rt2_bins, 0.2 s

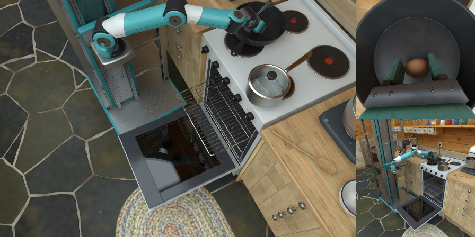R 524 542 954, -16 63 -76, 97 24 0, 56. Camera 1196 -268 1989, -39 20 -90, 51 86 -3

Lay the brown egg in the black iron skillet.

0 128 128 128 128 128 128 60
